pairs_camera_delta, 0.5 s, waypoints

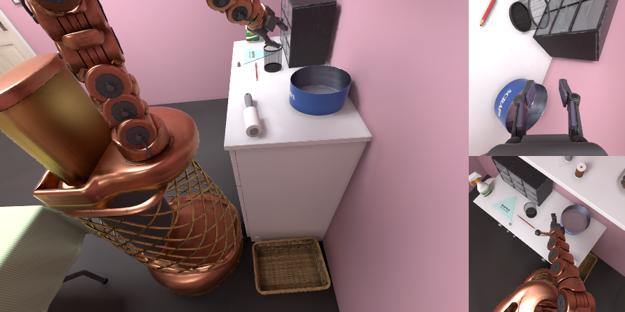R 151 -406 718, 66 -1 75, 40 -84 -36, 45. Camera 1323, -13 -67 -73

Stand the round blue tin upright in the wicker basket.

position x=+44 y=+20 z=+11 rotation rx=+28.0 ry=+11.8 rz=+43.0
